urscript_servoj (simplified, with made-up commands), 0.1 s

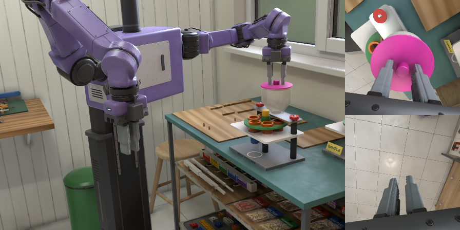R joints 164 27 -3 111 -14 -65 26, 455 -355 266, -1 0 -100, 0 100 0, 16. L joints 86 85 108 121 -37 -128 20, 405 359 279, 0 0 -100, 89 46 0, 34. Torso joints 722. Base. Camera 1221 -915 634, -70 65 -30, 69 72 -7
right: servoj([2.8661, 0.4771, -0.0516, 1.9290, -0.2474, -1.1298, 0.4506])
right: rq_move(213)
left: servoj([1.5023, 1.4749, 1.8840, 2.1097, -0.6533, -2.2303, 0.3480])
left: rq_move(162)
set_torso([0.722])
set_base([0.000, 0.000, 0.0000])

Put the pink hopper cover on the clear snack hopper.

left: servoj([1.5128, 1.4726, 1.8879, 2.1075, -0.6328, -2.2495, 0.3619])
set_base([0.000, 0.000, -0.0001])
